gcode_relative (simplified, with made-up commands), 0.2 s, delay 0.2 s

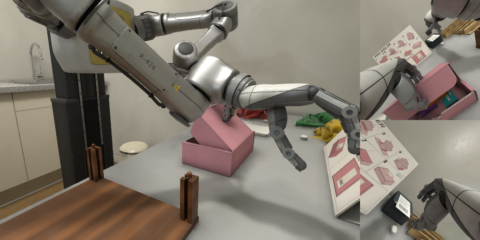R 835 -242 914, 56 -23 -80, 82 0 58, 57, tips 13 14 134, 25 88 135, 7 87 135, -12 88 132. L 570 -6 892, 12 -1 -99, -99 9 -12, 54, tips 13 -15 134, 25 -84 136, 6 -85 135, -11 -80 131. Base. Camera 798 -604 1037, -50 83 -24, 86 51 1

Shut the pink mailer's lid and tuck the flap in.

T1 G91 G1 X-0.4 Y-0.3 Z-0.2 A0.0 B0.0 C-0.2 S57.2
T2 G91 G1 X-4.6 Y0.4 Z-13.6 A-0.8 B-7.5 C0.0 S38.9
T2 M100 (ring) 0.0 1.0 0.0
